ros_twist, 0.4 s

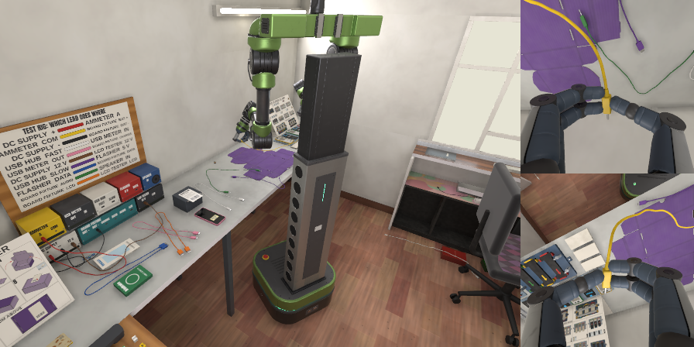R 501 -347 1101, 0 0 -100, -16 99 0, 5, tips 0 -12 127, 12 10 130, -12 9 130. L 454 173 1023, 25 0 -97, -26 96 -7, 5, tips 0 11 127, 12 -12 130, -12 -11 130. Base. Camera -1064 840 1757, 76 -41 -50, -46 -89 2

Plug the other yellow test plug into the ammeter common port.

right_twist: {linear: {x: 0.001, y: 0.000, z: 0.000}, angular: {x: 0.00, y: 0.00, z: 0.00}}
right_gripper: {position: 0.000}
right_thumb: {thumb_x: 0.000, thumb_y: 0.000, thumb_z: 0.000}
right_index: {index_x: 0.000, index_y: 0.000, index_z: 0.000}
right_middle: {middle_x: 0.000, middle_y: 0.000, middle_z: 0.000}
left_twist: {linear: {x: -0.003, y: -0.111, z: 0.129}, angular: {x: 0.05, y: -0.11, z: -0.74}}
left_gripper: {position: 0.000}
left_thumb: {thumb_x: 0.000, thumb_y: 0.000, thumb_z: 0.000}
left_index: {index_x: 0.000, index_y: 0.000, index_z: 0.000}
left_middle: {middle_x: 0.000, middle_y: 0.000, middle_z: 0.000}
cmd_vel: {linear: {x: 0.000, y: 0.000}, angular: {z: 0.000}}
